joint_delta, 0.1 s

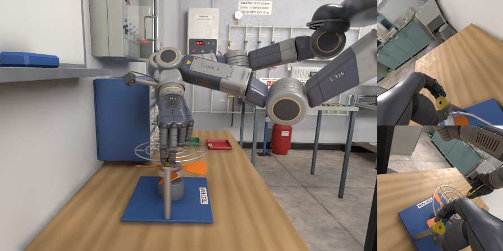R joints 17 77 -78 35 109 -92 -100, 574 -114 166, 0 0 -100, -44 90 0, 19, tips 15 31 123, 24 64 125, 6 66 124, -10 42 56, -22 42 50. L joints -31 61 24 45 -58 -114 103, 574 124 166, 1 0 -100, 18 -98 0, 21, tips 15 -29 124, 24 -63 125, 7 -66 126, -10 -43 56, -22 -42 51. Torso joints 537. Base. Camera 522 693 359, 1 -98 -21, -100 -1 2

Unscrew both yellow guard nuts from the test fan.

R480505503468496472456487t500499500i500501500m500501500r500499500l500500500 L505518508469502487537499t500501500i500499500m500499500r500500500l500500500 B500500500
